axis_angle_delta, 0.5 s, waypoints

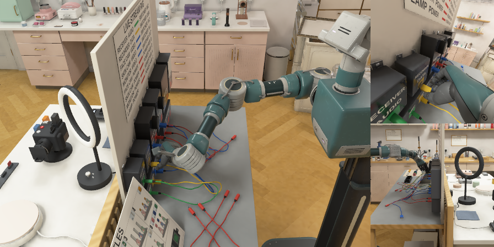R 672 19 176, 48 -19 -86, 4 -97 24, 12, tips 18 29 126, 20 57 126, 1 55 123, -9 33 67, -20 34 60. Base. Camera 576 896 972, 0 -81 -58, -100 3 -3

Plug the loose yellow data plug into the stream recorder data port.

position: 0.3 0.1 0.0; rotation: 0.19 -0.72 0.66 0.1; gripper: 0.0; thumb: 0.3 1.4 -0.4; index: 0.0 -1.1 -0.4; middle: 0.0 0.0 0.0; ring: 0.0 0.0 0.0; little: 0.1 0.0 0.0
base: 0.0 0.0 0.0
